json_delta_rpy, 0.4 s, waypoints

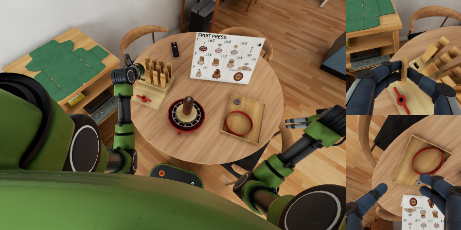R 491 -439 1000, 30 12 -95, -38 93 0, 55, tips 0 -36 145, 12 36 147, -12 35 147. L 576 398 968, 47 53 -71, 72 -69 -3, 5, tips 0 11 144, 12 -8 145, -12 -13 147. Base. Camera 91 17 1619, 41 12 -90, 29 -96 0

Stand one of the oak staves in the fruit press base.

{"right": {"position": {"x": -0.2, "y": 0.0, "z": 0.1}, "grip": 0.44, "thumb": {"thumb_x": 0.0, "thumb_y": -0.7, "thumb_z": 0.0}, "index": {"index_x": 0.0, "index_y": -0.1, "index_z": 0.1}, "middle": {"middle_x": 0.0, "middle_y": -0.1, "middle_z": 0.1}}, "left": {"position": {"x": -27.9, "y": -59.3, "z": 19.1}, "rotation": {"roll": 0.3, "pitch": 0.6, "yaw": -20.6}, "grip": 0.00, "thumb": {"thumb_x": 0.0, "thumb_y": -23.0, "thumb_z": -12.0}, "index": {"index_x": 0.0, "index_y": 17.1, "index_z": -8.2}, "middle": {"middle_x": 0.0, "middle_y": 24.6, "middle_z": -11.9}}, "base": {"forward": -0.2, "left": -0.1, "turn_left": 0.0}}
